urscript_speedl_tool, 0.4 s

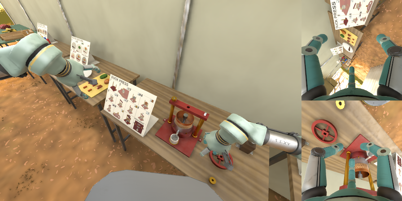R 274 559 245, 0 99 15, -88 -7 47, 50, tips 0 -33 146, 29 16 147, -29 17 146. L -293 295 433, -11 74 66, 15 67 -73, 130, tips 0 74 147, 63 -36 147, -63 -36 147. Base. Head 6 44. Camera 737, 0 69 72, 100 0 0

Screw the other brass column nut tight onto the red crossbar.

speedl(in_tool([0.110, -0.125, 0.160, 0.08, 0.22, -0.43]), a=5) # right
rq_move(166) # right
set_thumb([0.000, 0.000, 0.000]) # right
set_index([0.000, 0.000, 0.000]) # right
set_middle([0.000, 0.000, 0.000]) # right
speedl(in_tool([0.001, 0.000, 0.000, 0.00, 0.00, 0.00]), a=5) # left
rq_move(20) # left
set_thumb([0.000, 0.000, 0.000]) # left
set_index([0.000, 0.000, 0.000]) # left
set_middle([0.000, 0.000, 0.000]) # left
set_base([0.000, 0.000, 0.000])
set_head([0.00, 0.00])
